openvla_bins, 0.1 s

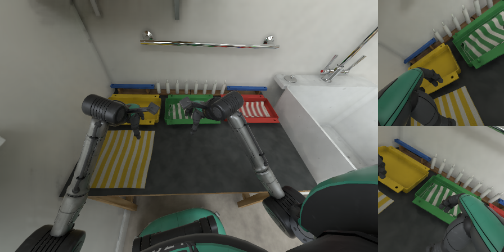R 6 -15 520, -31 61 73, -16 -79 60, 80, tips 15 -1 124, 24 94 126, 6 94 125, -10 40 66, -21 39 59. L -196 1 504, -4 62 78, 15 78 -61, 80, tips 15 1 124, 24 -94 126, 6 -94 125, -10 -40 66, -22 -39 59. Base. Head -14 42. Camera 500, 4 -62 -79

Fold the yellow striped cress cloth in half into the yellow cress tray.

128 128 128 128 128 128 212 128 128 128 128 128 128 128 128 128 128 128 128 128 128 128 112 136 127 129 130 132 212 128 128 128 128 128 128 128 128 128 128 128 128 128 128 128 128 128 128 128 128
